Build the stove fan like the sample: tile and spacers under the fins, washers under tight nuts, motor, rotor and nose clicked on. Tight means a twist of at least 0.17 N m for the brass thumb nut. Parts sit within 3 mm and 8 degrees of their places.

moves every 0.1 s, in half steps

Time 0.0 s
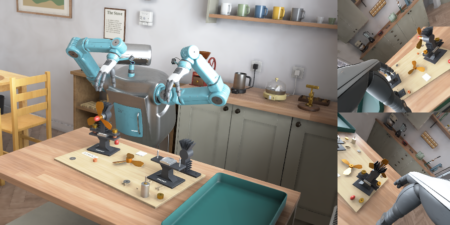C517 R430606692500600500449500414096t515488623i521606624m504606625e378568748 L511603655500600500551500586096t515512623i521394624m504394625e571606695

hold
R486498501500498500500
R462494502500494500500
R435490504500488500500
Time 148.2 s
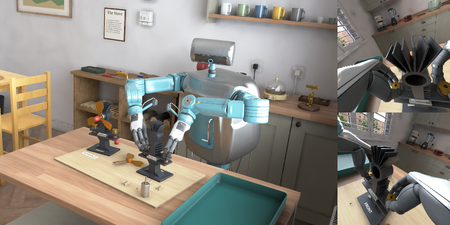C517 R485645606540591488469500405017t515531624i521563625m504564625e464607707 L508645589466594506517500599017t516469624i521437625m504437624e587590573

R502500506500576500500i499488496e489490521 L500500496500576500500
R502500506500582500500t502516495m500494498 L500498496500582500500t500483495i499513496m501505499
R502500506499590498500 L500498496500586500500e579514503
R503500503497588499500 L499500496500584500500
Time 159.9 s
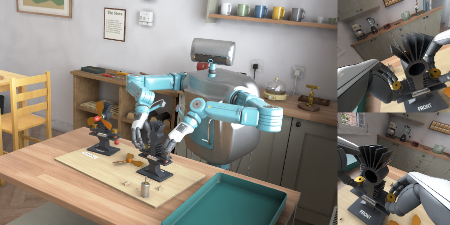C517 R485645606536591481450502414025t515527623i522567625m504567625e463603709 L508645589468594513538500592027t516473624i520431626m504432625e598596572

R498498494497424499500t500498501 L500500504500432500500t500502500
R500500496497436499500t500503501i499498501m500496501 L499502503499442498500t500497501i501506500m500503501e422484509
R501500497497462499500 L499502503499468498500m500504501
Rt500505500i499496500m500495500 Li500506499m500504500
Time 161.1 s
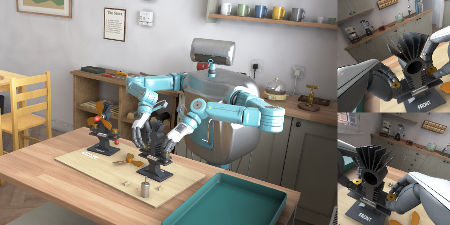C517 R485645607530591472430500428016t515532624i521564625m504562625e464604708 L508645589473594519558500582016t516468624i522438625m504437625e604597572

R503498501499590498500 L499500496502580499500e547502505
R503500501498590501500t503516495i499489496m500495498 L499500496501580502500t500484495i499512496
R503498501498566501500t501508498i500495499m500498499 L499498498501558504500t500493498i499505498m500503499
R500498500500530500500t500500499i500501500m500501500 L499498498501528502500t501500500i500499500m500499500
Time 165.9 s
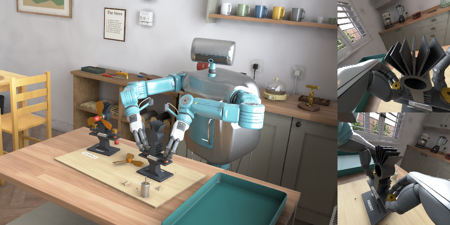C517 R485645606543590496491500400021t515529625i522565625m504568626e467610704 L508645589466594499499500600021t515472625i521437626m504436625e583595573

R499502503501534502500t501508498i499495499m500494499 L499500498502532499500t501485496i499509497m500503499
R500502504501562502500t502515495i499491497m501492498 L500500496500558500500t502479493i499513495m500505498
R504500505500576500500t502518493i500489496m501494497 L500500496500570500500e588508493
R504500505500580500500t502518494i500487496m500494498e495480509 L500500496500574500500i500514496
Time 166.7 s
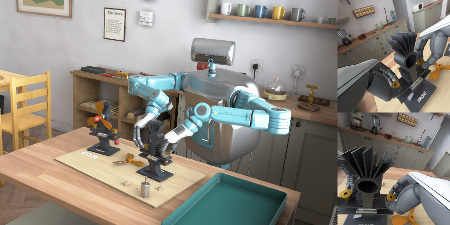C517 R485645607518591462409500458016t515531624i521563625m504561625e467604703 L508645589481594528582499558016t516468624i523438626m504437624e608598573

R503498501500570500500t501509497i500494498m500498499 L499498496501564502500t500491497i499507498m500503499
R500498500500536500500t500501500i500501500m500501500 L497498497501534502500t501500500i499500500m500501500
R496500500500492500500t500499500 L500500500500492500500t500501500i500499500m500499500
R496500500502448499500i500502500m500502500e467498543 L503500501500452500500t500501500i500498500m500498500
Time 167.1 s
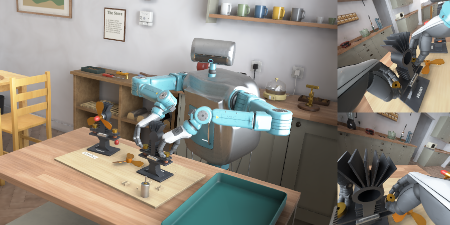C517 R485645606512591460404500472020t515529624i521565625m504562625e471603697 L508645589485594530589500546020t517470624i523436626m504436625e610599573

R495500498502420499500t500499500i500502500m500503500 L503500503500428500500t500501500i500498500m500497500
R495500498499412498500t500498500i500503500m500503500e459502559 L501500504500422500500t500502500i500498500m500497500
R495502498499414498500m500503500 L501500502501422502500t499504500i499495499m500496500
R497500497499416498500e483504528 L499498503501422502500i499496499m500498500
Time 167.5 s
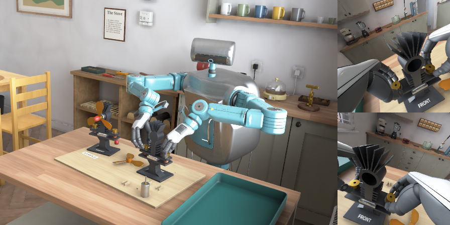C517 R485645607533591475437501422024t515527624i521568625m504565624e464603708 L508645589471594518551500586027t516473624i522432626m504432625e604598572

R498498494499420498500 L500498504500424500500t499503500i499498499
R495498493497424499500m500502501 L500500504500428500500
R497500493497426499500t501501500 L499502503500432500500t499498500e414488506
R500500496497444499500t501505500i500496500m501496500 L501500502500452500500t499495500i500504500m500504500
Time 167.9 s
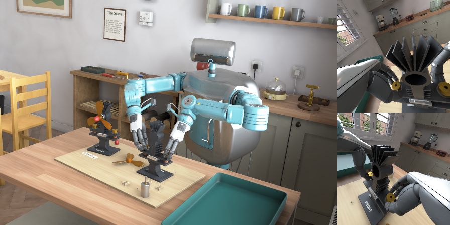C517 R485645606542591494485501401025t515527624i521568625m504567625e465608706 L508645589465594501504500600028t515474624i521431625m504432625e587596572

Rt500504500 L501500502499478498500m500504501
Rt500504500i500496500m500496500 Lt500495500m500504500
R501500502t500503499i500498500m500500499 Lt500501500i500504500m500504500
R499500503501522502500t501510497i500494498m500497499 L499500498500520500500
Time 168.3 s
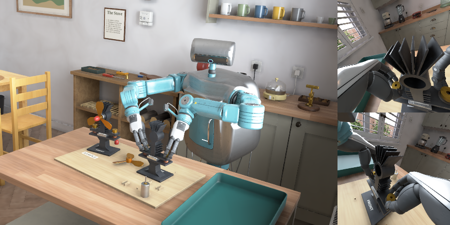C517 R485645606542590496490501401019t515530624i521565625m504565625e466609704 L508645589466594500500500600021t515472625i521436625m504437625e583595573

R500502504501552502500t502517495i499489497m500495498 L500500496500548500500i500504500m501500500
R502500506500570500500t502516495i499489497m500494498e481482533 L501500497500564500500t500492498i499502499m500501499
R502500506500576500500i499490497e491496516 L499500498500572500500t501484496i499506498m500503499
R502500506500580500500t502516495i499489496 L497500499500576500500t502479494i499511496m500506498
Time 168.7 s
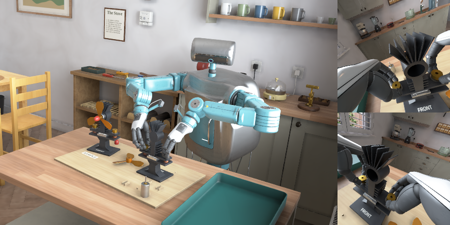C517 R485645607535591477444501417017t515532624i521565625m504564625e463606709 L508645589470594515545500589017t515469624i521436625m504438625e598597572

R503500503500584500500 L499500496502578499500t502482495
R503500503499588498500 L499502496502580499500t501488496i500509497m500504498
R503500501497590499500 L499502496501580502500t501486496i500511497
R503498501498584501500t501512496i499492498m500496499e549490438 L497500497501576502500t500489497i500509498e515498500
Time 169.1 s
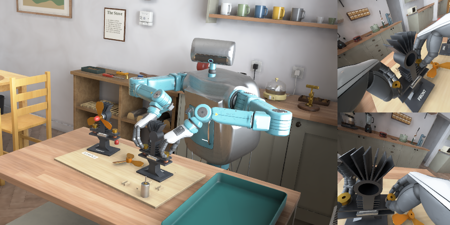C517 R485645607515591460406500465017t515532624i521564625m504563624e468605702 L508645589483594529586500551017t516468624i521436625m504438624e609599573

R500498500500554500500t500504499i500497500m500499500 L497500499501548502500t500496499i500503499m500501500
R498500501500514500500t500499500i500501500m500501500 L498500501500514500500t500501500i499500500m500499501
R496500500500468500500i500501500m500501500 L501500504499470498500t500501500i499499500m500498500
R496500500502432499500t501499500i500502500m500502500 L503502503499438498500t500502500i499498500m500498500
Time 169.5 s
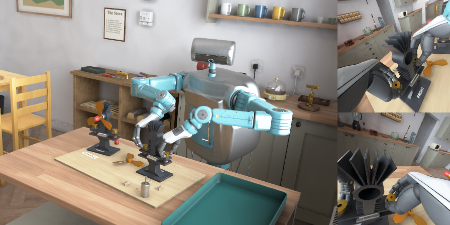C517 R485645606515591461406500465021t515529624i521565625m504565625e470604699 L508645589483594529586499552020t516470624i521434626m504436625e610599573

R495500498502416499500t500499500i500503500m500503500e456504562 L503500503500422500500t500502500i500498500m500498500
R495500498500412500500t500498500m500503500e465494553 L501500504500420500500t500504500i500497500m500497500
R495500498499412498500i500501500m500503500 L501498502501420502500t500503500i500497500m500497500
R496500495499414498500i500499500 L501498502501422502500i500499500
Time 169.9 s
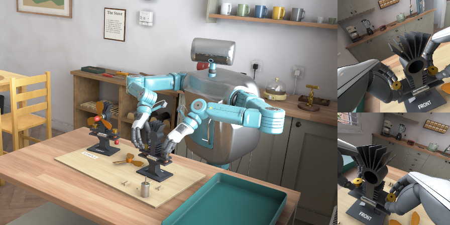C517 R485645607535591478444501417025t515528624i521568625m504567624e463604708 L508645589469594516544500590027t515474624i521430626m503433625e602598572

R495500493497418499500 L500500504500424500500t500501500i500501500m500498500
R497500493497422499500m500502501 L500502504499426498500t500501500
R499500496497436499500t500505500i500496500m501497501 L499502503499442498500t500495500i500505500m501504500
R502500499497464499500i500496500 L501502502500468500500t500495500i500506500
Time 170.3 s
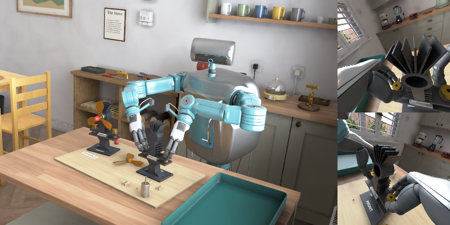C517 R485645606542590496489500401022t515529624i521565625m504567625e466610705 L508645589465594500500500600024t515473624i521434626m504434625e585597573

Ri500495500m500501500 L500500500500490500500i500506500m500504500
R503500501t500504499i500497499m500499499 Lt500499500i500501500m500499500
R500500500501516502500t501506498i500495498m500498499 L500500500499514498500t500493498i500504498m500500499
R501500502503544501500t501508498i500493498m500496499 L499500498500542500500t501487496i500507497m500503499e552498495
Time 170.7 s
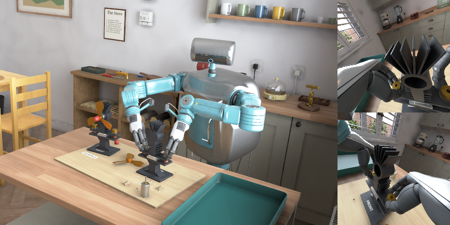C517 R485645606542591494483501401019t515531624i521564625m504565625e466610705 L508645589466594502506500600020t515471624i521437625m504436624e584597573

R502500506500566500500t501509498m500496500e476478533 L501500497500562500500t501482494i500511496m500505498
R504500505500576500500t502510497i499493498e485494523 L502500495500572500500t501482494i500512496
R504500505500582500500t502510497i499491497m500497499 L500500496500576500500m500505498
R503500503500586500500t502511497i499490497 L500498496500580500500i499512496
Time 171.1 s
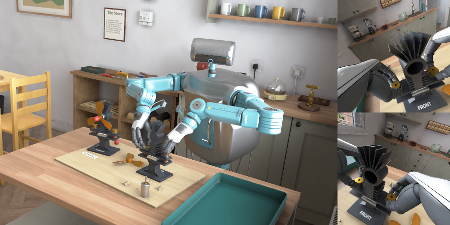C517 R485645607532591473434501425017t515532624i522564625m504564625e463607709 L508645589472594518554500584017t516469624i522438625m504437624e601598572

R503500503498588501500t502512497m500497499 L500500496500580500500
R503500501498588501500t503513496i499489497m500497499 L499500496500582500500
R503500501500586500500t502512496i499490497 L499500496501580502500t501486496i499511497m500504499
R501498502500560500500t501505499i500496499m500499500 L499498496501556502500t500494499i500504499m500502500
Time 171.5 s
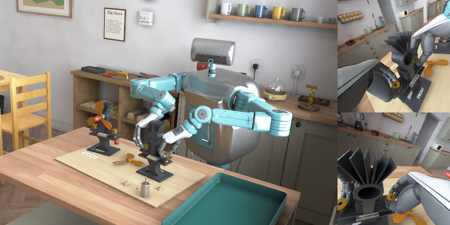C517 R486645606511591459403500475017t515531624i521564625m504563624e470606699 L508645589486594531590500543017t516469624i521437625m504437624e609600573

R498500501500528500500t500501500i500501500m500501500 L499498498501524502500t500501500i501500500m500499500
Rt500499500i500502500m500502500 Lt500501500i500499500e498492501
R498500501t500499500i500503500m500503500 Lt500501500i500499500m500498500
Rt500499499i500503500m500503500 Lt500502500i500498500m500498500
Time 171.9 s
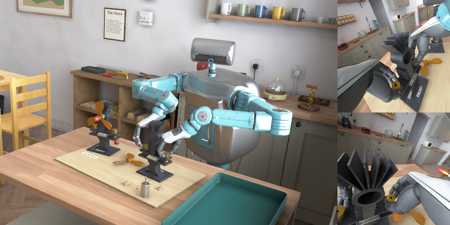C517 R485645607508591459402500481023t514528625i522566625m504565625e473606696 L508645589487594531592500538021t516471624i522435625m504435624e610599573

Rt500499499i500503500m500503500 Lm500498500
Rt500499499
Lt500502500i500498500m500499500
Lt499502500m500498501
R500500500500486500500t500499500e488494513 L502500499500488500500t499502500i499498500
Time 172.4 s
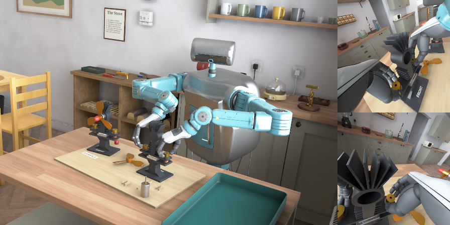C517 R485645606508591459402500480026t514527623i522568625m504568625e472606696 L508645589487594531592500539027t516474624i522432625m504432625e610599573

R497500499500450500500t501498501 L503502501501458497500
R495500498500420500500m500501501 L503502503499430498500t500501500
R495500498499410498500e459504559 L500498504500422500500
R497500497499412498500e471492546 L501498502501422502500
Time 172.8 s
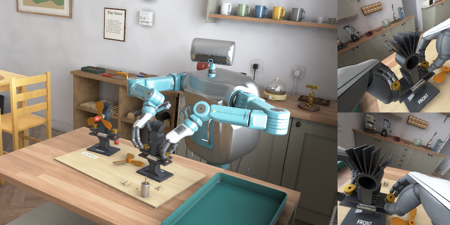C517 R485645607528591470426501433028t515525624i522569625m504568625e465606706 L508645589475594522565499576028t515475624i521431625m504432625e607599573

R498500494499414498500 L501498502501424502500
R496500495499418498500 L501500502500426500500
R496500495500420500500 L499500503500428500500
R498500494498422501500t500501500i499499500m500500501 L500500504500430500500i500501500m500501500
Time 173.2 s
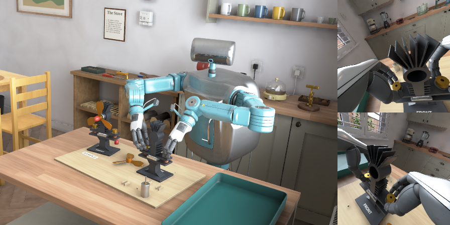C517 R485645606541591491475501403028t515525624i522569625m504568625e464608707 L508645589466594506517500598028t515475624i521431625m504432625e593597572

R502500495497442499500t500505500i499495500m500495500 L501502504499450498500t500496500i500505500m500505500
R504498499497472499500t500505500
Rt500505500i500495500m500499500 L500500500t500496500i500505500m500505500
Rt500501500i500499500m500499500 Lt500501500i500502500m500501500
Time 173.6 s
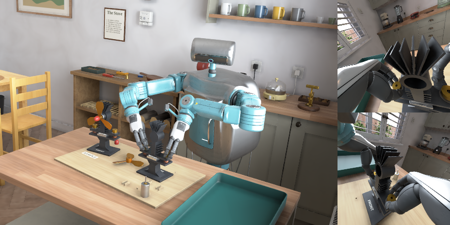C517 R485645606543590498494500400020t515529625i521564626m504565626e467611703 L508645589466594500502500600020t515472624i521436626m504437625e584597573

R498502501501524502500t500506498i500496499m500497499 L500500500500518500500t500494498i500505498m501502499
R499502503501554502500t501509497i500494498 L499500498500544500500t501486496i500509497m501504498
R502500506500570500500t501508498 L501500497500562500500t501482495i500512496m500505498
R502500506500576500500t501510497i500494498m500497499 L499498496503568501500m500505498
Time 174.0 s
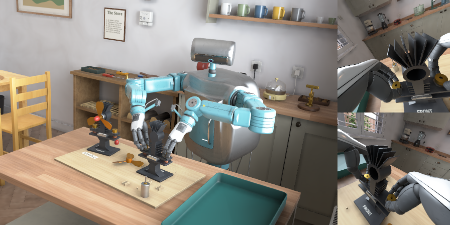C517 R485645606538591483458500409018t515531624i521563625m504564625e464607708 L508645589468594511533500594017t516469624i522437625m504438625e594598572

R502500506501580497500t501511497i499493498m500496498 L499498496503570501500t501483495i499513496m500506498
R504500505499584498500t501513496i499492497m500495498 L500500496500570500500
R503500503500588500500t502514496i499490497 L499500498500574500500e552500506
R503500503500594500500t502516495i499489496m501494498 L499500498500580500500
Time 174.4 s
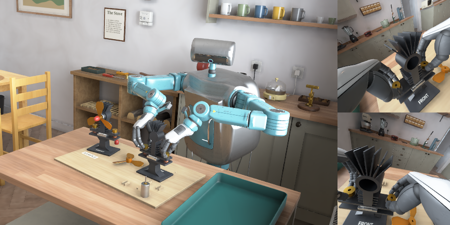C517 R485645606522591464414500449017t515531624i521562625m504563625e465603705 L508645589479594526576499565016t516469624i522437625m504439625e607600572

R503498503500588500500t501512497i500493498m501496499 L499500496501574502500t500488497i499509498m501504499
R503498501500556500500t500503499i500498500m500499500 L499498496501546502500t500497499i500503499m500501499
R500498500500512500500t500499500i500501500m499501500 L500500500503510501500t500501500i500499500m500499500
R496500500500460500500t500499500i500502500m499502500 L503500501502466499500t500501500m500499500
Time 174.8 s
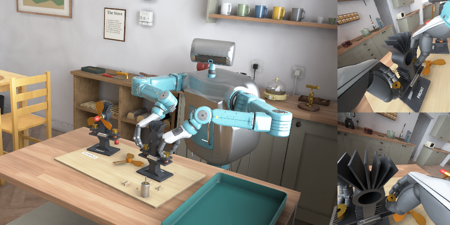C517 R486645606511591459403500475020t515529624i521564625m504564625e472603696 L508645589485594531589499546019t517471624i522436626m504437625e610600573

R494500500500422500500t500499500i500502500m500502500e455504561 L503500503499434498500t500501500i500498500m500498500
R494500500500410500500t500498500i500503500m500503500 L503500503500422500500t500502500i500498500m500498500e471506496
R495500498499412498500m500503500e470496548 L501500504499426503500t500503500i500497500m500497500
R496502495499416498500i500502500 L501502502501428502500t500503500i500498500
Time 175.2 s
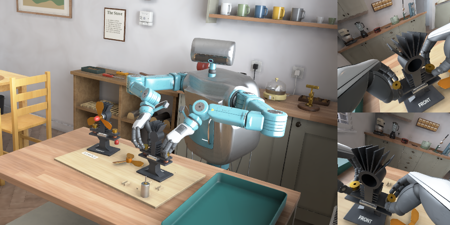C517 R485645606532591474435501424024t515527624i521567625m503567625e464604707 L508645589471594518553500585025t516473624i522432626m504435625e605601572

R496500495499418498500t500499500 L499498503500432500500t499502500m500497500
R496500495497422499500 L500500504500434500500m500497500e419486502
R497500493497424499500 L500500504500434500500t499501500
R500498496498436501500t500504500i500496500m501496500 L501500502499446498500t499496501i499506500m500504501
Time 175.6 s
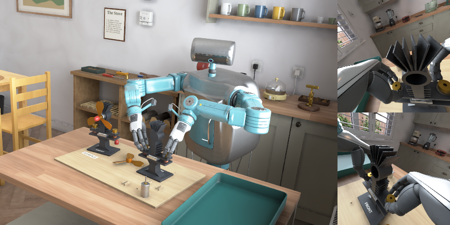C517 R485645606542590494484501401026t515527624i521567625m503568625e465608706 L508645589466594503509500600028t515474624i522432626m504432625e589599572

R502500499498464501500 L500500500499472498500
Rt500504500i500496500m500495500 Lt500495500i499506500m500505500
Rt500501500i500499500m499500500 Li500503499m500501499
R500500500500514500500t501508498i500494498m500499499 L500502500502512499500t501489497i500507498m500502499
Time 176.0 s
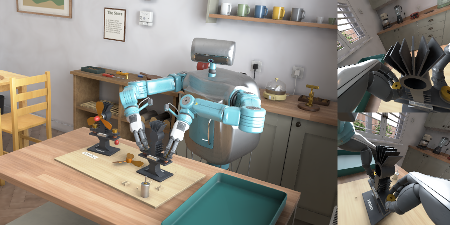C517 R485645606542591497493500400020t515529624i521564625m504564625e467609703 L508645589466594501502500600020t515472625i521437626m504437625e584598573

R501500502500542500500t502515495i499490496m501496498 L501502497502536499500t502482494i500511496m501504498e549498494
R501500504501564502500t502519494i499489496m501495498 L501500497500554500500t502480493i499513495m501505498
R502500506500574500500i499488496e484484524 L500498496500564500500t502480494i499515495m500505498
R504500505499582498500m500496499e497498508 L499500496500570500500t501481494
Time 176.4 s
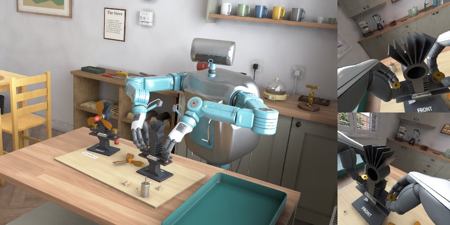C517 R485645606537591480450501413017t514531624i521563625m504563624e463606709 L508645589470594514540499592017t515469624i521437625m504439624e596599572

R503500503499588498500 L499500496501574502500
R503500503500592500500 L499500496501578502500
R503500501500594500500 L499500496500582500500
R504500500500594500500t503514496i500490497 L499500496500580500500t502485495i499512496m500503499
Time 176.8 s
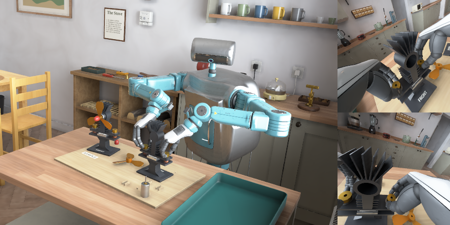C517 R486645606517591461408501461017t514531624i521563625m504563624e467605703 L508645589482594528583499556016t515469624i522437626m504439624e608600573

R502498499500564500500t501505499i500496499m500499500e540490448 L499500496501554502500t501494499i500505499m500501500
R500498500501522502500t500499500i500501500m500501500 L499500498501518502500t500501500i500499500m500499500
R496500500501470502500i499501500m500501500 L503500501500474500500t500501500
R495502498502430499500t500499500i500502500m500502500 L503500503502440499500t499501500i500498500m500498500
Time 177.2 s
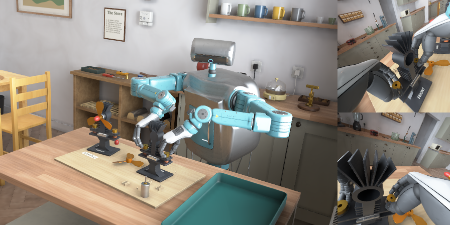C517 R485645606515591461407500464020t514529624i521565625m504564625e470604698 L509645589482594529584499554020t515471624i522435626m504437625e610601573

R493502498502410499500t500499500i500502500m500503500e455508565 L501500504500424500500t500502500i500498500m500498500
R495500498499410498500t500498500i500503500m500503500e465496554 L501500504500422500500t500505500i500495500m500495500
R495500498499414498500i500502500 L501498502501424502500i499496499m500495500
R496498495499416498500i500500499 L501500502501428502500t500502500
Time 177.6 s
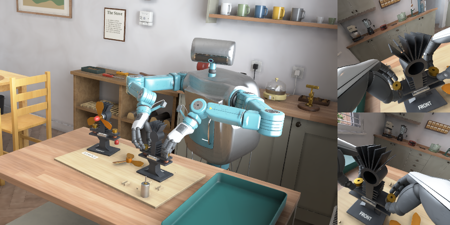C517 R485645607535591478446501416025t514527624i521567625m504567625e463605709 L508645589469594515543499590029t515475624i521431625m504432625e602600572

R495498493499420498500i500499500m500501500 L500500504500432500500i499500500
R497500493497424499500t501499500i500500501m500501500 L500500504499434498500e413488504
R500500496498434501500t501504500i500499501m500497501 L499500503499444498500t500494500i500504500m501504501
R502500499498462501500i500496500 L500500500500470500500i500506500
